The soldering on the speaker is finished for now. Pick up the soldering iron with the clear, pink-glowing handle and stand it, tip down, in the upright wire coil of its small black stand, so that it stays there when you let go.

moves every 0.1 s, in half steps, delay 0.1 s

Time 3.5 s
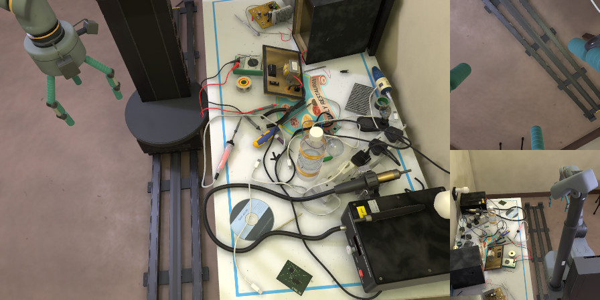C559 R403662387501600500600499508128e399564441

hold
B504500500
B513500500
B527500500
B540500500
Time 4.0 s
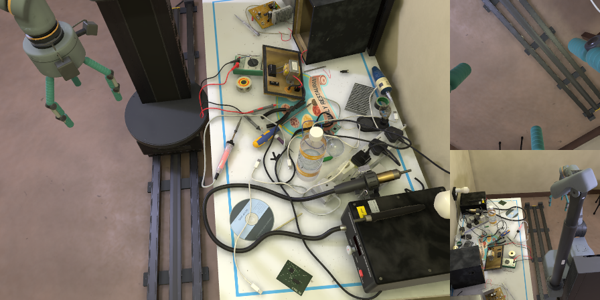C559 R404661382501600500600499508128e399564435

B550500500
B556500500
B560499500
B562499500
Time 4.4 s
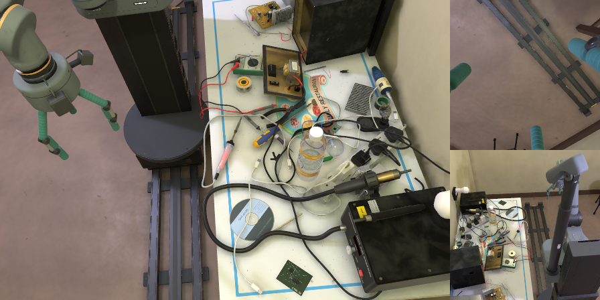C559 R405662358500600500600500508128e401564412

B561500500
B556500500
B547500500
B537500500
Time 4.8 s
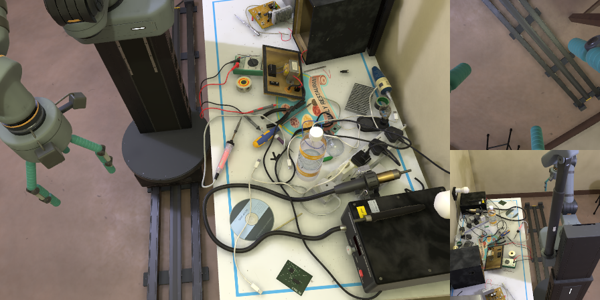C559 R407662333500600500600500508128e403564387

B525500500
B512500500
hold
hold
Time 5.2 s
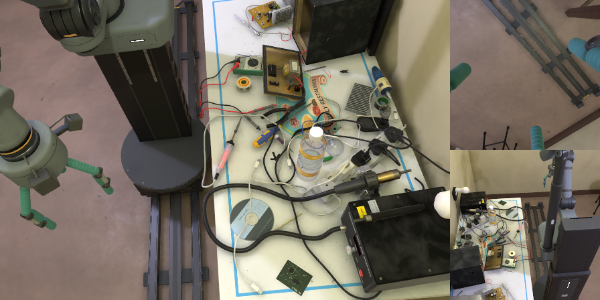C559 R408662326500600501600500508128e403564380

hold
hold
hold
hold
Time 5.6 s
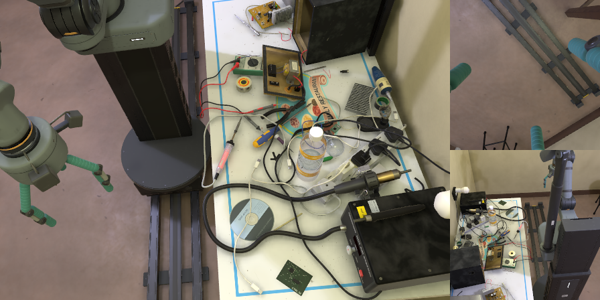C559 R408662326500600500600499508128e403564380

hold
R518508513506506502460
R536520526512514501460
R556530538518520503460
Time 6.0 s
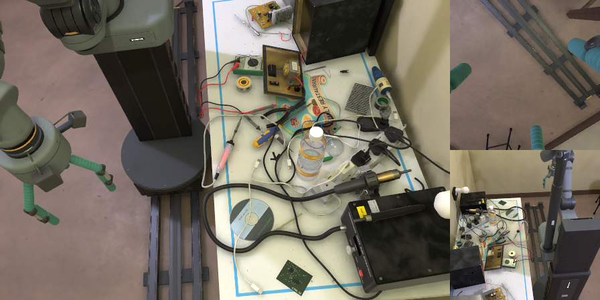C559 R410663328500600503600500505125e404564380

R566534545522524504460
R569538547523526502460
R570540550523526502460
R570542550523526502460
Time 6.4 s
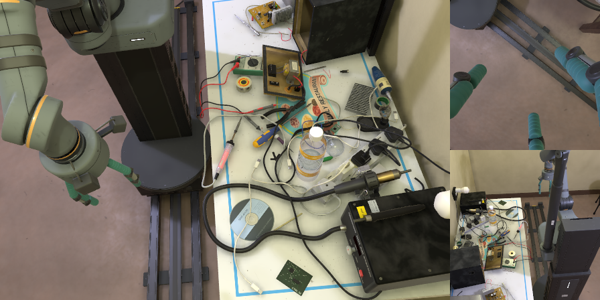C559 R426672340500598522599504484088e415570374

R569542547522526501460
R571544549522526501466
R569546547523526502500
R571548549523526502500
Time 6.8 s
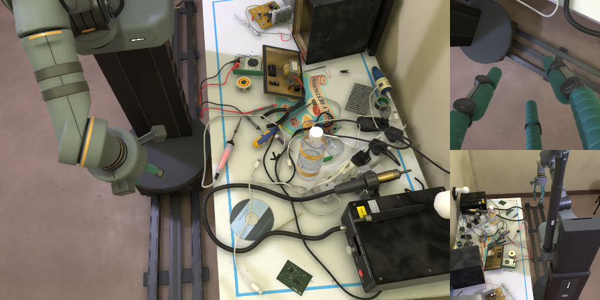C559 R441682351504592538593510466052e424578368

R569548547522526501500
R571550549522528501500
R571550549522528501500
R572552547522526501500
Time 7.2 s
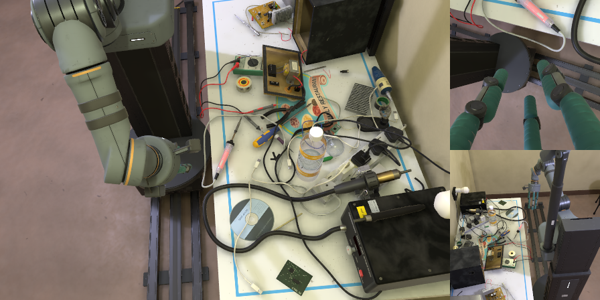C559 R456692362511585552584520450045e433589363

R572554547522526501500
R571556546522528501500
R567556543522526501500
R553546536517522500500
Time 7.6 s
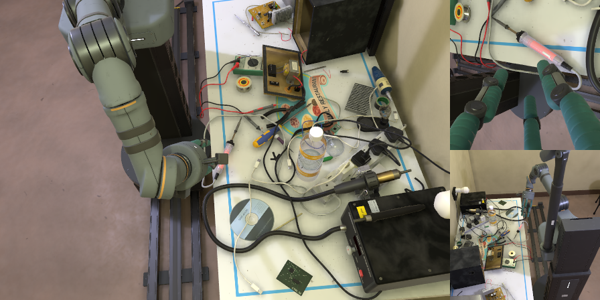C559 R471705372520575563573532440045e441604360

R539534525510516500500
R519516511
R506504502501502498500
hold
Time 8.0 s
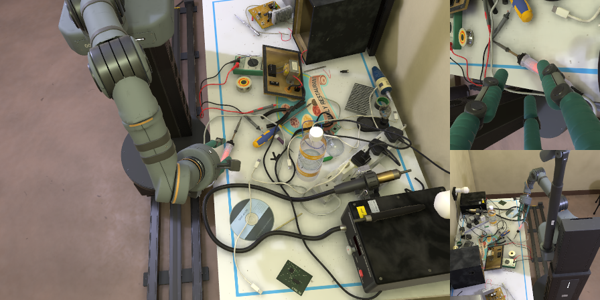C559 R477709376524571566569535436045e443609359

hold
R505516513497502500491
R507532527
R509542531498502499500
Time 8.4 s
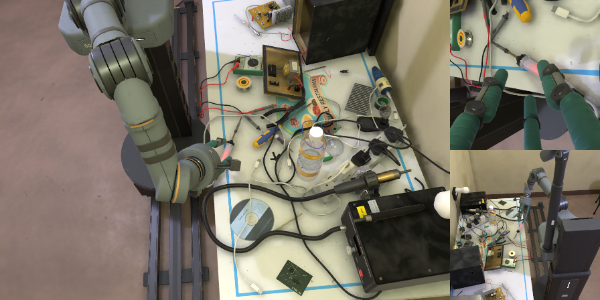C559 R477713379525572565568535436041e445610360

R508544523
R505544513500502500500
R503538507
R500528503
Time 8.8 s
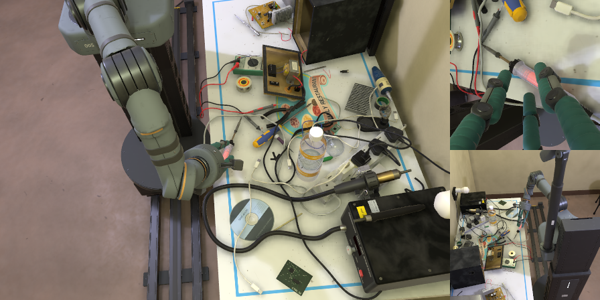C559 R478722383526571565567535435036e447617359

R502516501
R500508500
hold
hold
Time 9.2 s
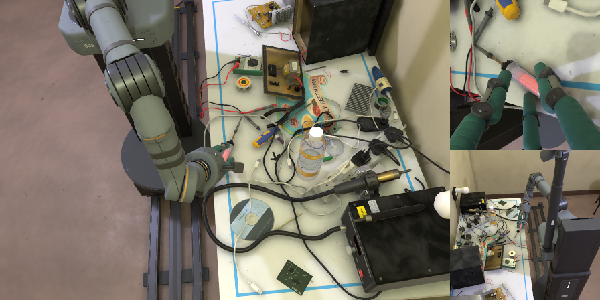C559 R478724383526572565567535435036e447619359

R500500500500500500464
hold
hold
hold
hold
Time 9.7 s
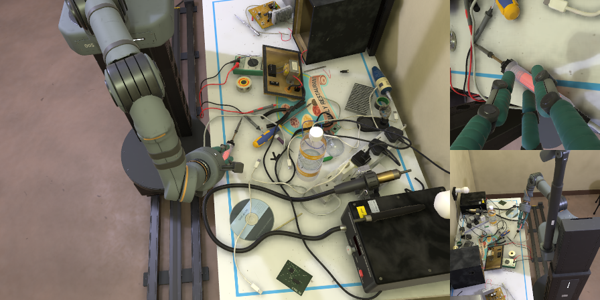C559 R478724383526572565567535435025e447619359

hold
R500488500
R500468500
R500444503493498500500
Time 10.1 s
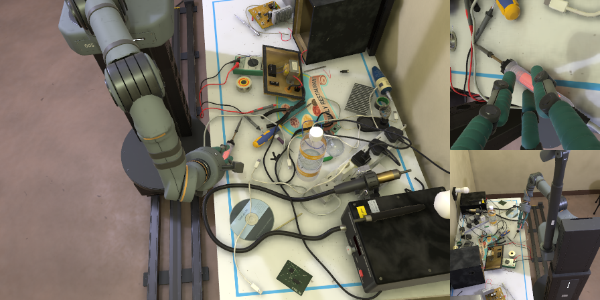C559 R478723383526572565567535435024e447618359

R500422507484492498500
R505408513477486498500
R513400519472482497500
R524400522468480497500
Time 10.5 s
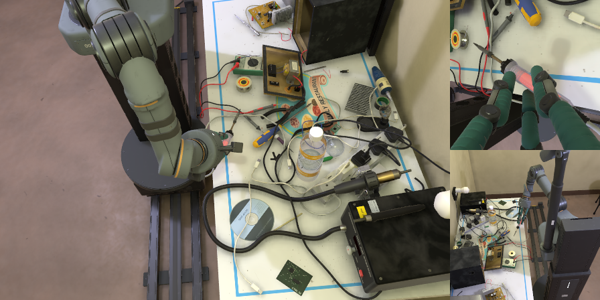C559 R479705384524580555572523434024e448589370

R532408523469480495500
R541418525469480492500
R548426522470480491500
R554432524470482491500
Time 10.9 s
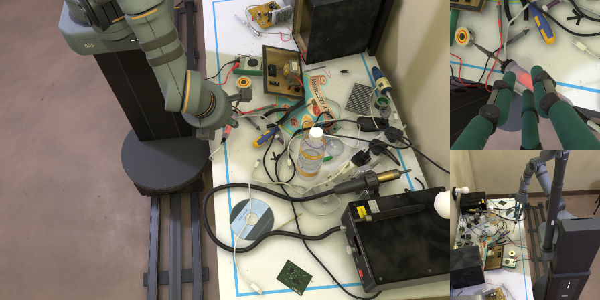C559 R487686389522591536581503442024e449568392

R559440525469482488500
R564448524469482485500
R567456523469484485500
R568462522471484486500
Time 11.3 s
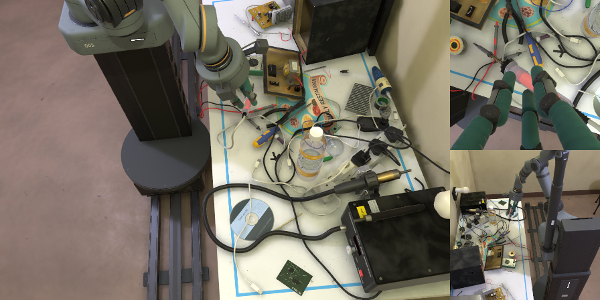C559 R500673395528594517587482455024e449559411

R571466521469484485500
R574472521470484483500
R574478521468486482500
R574482521468486482500
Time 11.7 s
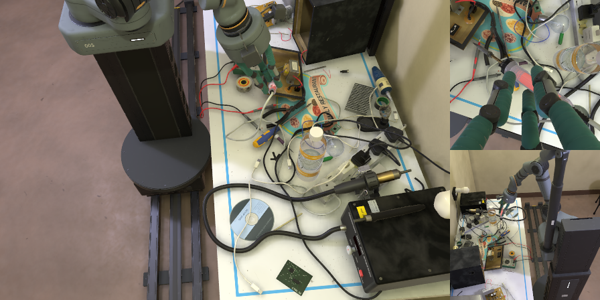C559 R515666400538593500589464472024e451557423

R576486520467486481500
R578492519470486481500
R576496518470488481500
R573500515468488479500
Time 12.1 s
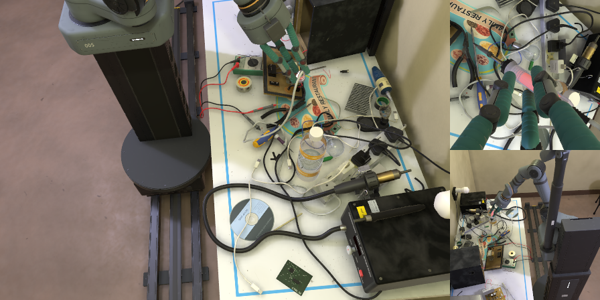C559 R532664404551584483584447491024e458558429

R574502516468488479500
R573504518469488478500
R573510515469488478500
R571514514469488478500
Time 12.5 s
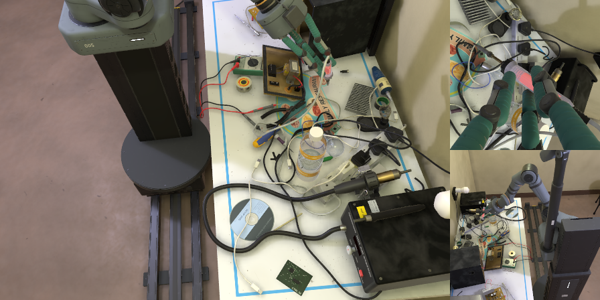C559 R547665408565569470575435512024e470565433

R569518513468490479500
R566522511468492479500
R565526512468492479500
R555526510472492480500
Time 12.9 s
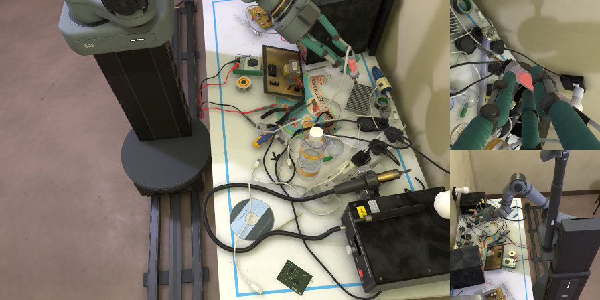C559 R562669411577550461563430533024e487579440

R540522506477494484500
R523514502485496490500
hold
R500502497
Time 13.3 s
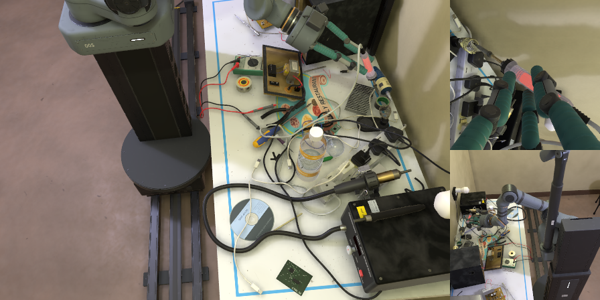C559 R570673413583536458554429546024e494589442

hold
hold
hold
hold
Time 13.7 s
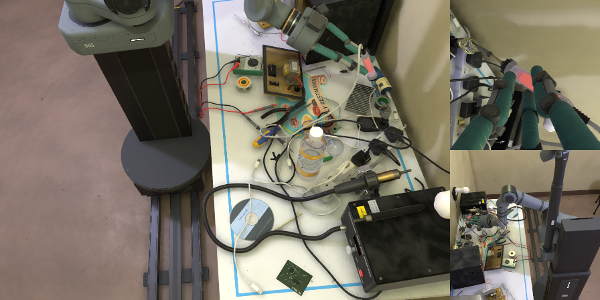C559 R570673412583536458554429546024e494589442

hold
R506506485498504499500
R513514472498506499500
R516524474497506498500
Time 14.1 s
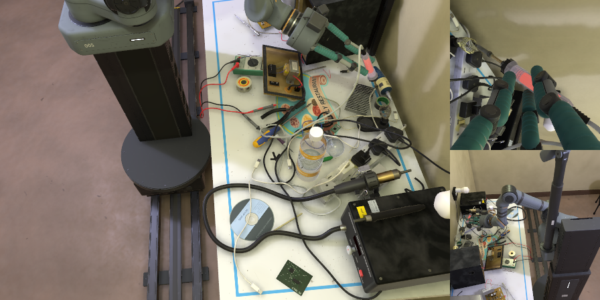C559 R571674410583535456554429545024e495591441

R515532486497506498500
R511540498497504498500
R509544504500502497500
R508542506500500493500
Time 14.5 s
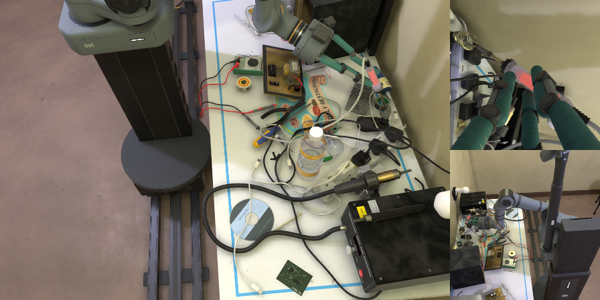C559 R574680408581534453555429544024e498598442

R505540503500500493500
R503536500500500493500
R503530500502500494500
R502524501502500494500
